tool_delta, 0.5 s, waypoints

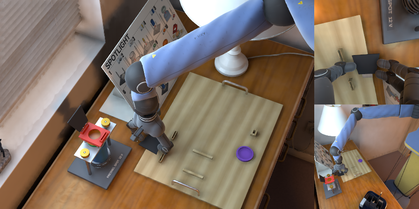R -36 1444 886, 5 100 7, -76 -1 65, 50, tips 0 -38 164, 15 35 161, -15 33 161. Base. Camera 2222, -1 81 58, 100 1 0

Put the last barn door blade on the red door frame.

R498501488499500500484t500504497i500495498m500497499 B500500500
